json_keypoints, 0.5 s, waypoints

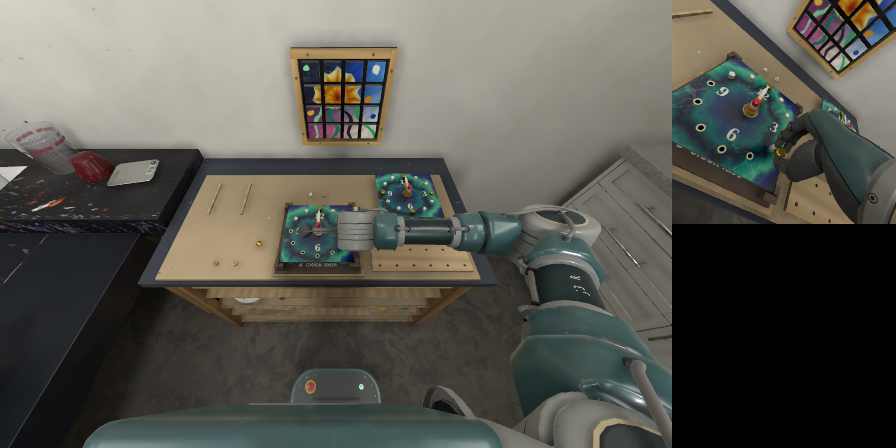R 471 -26 903, -1 0 -100, 100 0 -1, 10, tips 15 34 124, 24 58 125, 6 59 125, -10 42 56, -22 42 51. Base. Head 0 54. Camera 127 -3 1454, 59 0 -81, 0 -100 0
{"arm": {"points": [471.5, -25.7, 1022.6, 455.6, -25.7, 902.7, 485.5, -25.6, 902.5], "thumb": [15.4, 33.5, 123.6], "index": [23.5, 58.3, 125.4], "middle": [5.9, 58.5, 125.2], "ring": [-10.0, 42.0, 56.3], "little": [-21.7, 41.5, 51.1]}, "base": [0.0, 0.0, 0.000], "head": [-0.001, 0.941]}

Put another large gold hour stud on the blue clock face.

{"arm": {"points": [519.4, 107.1, 1023.4, 508.7, 107.3, 903.5, 528.7, 107.3, 903.3], "thumb": [16.4, 47.5, 118.6], "index": [22.5, 50.3, 122.4], "middle": [5.9, 50.5, 121.2], "ring": [-10.2, 42.2, 56.1], "little": [-21.1, 40.7, 51.8]}, "base": [0.1, 0.0, 0.000]}
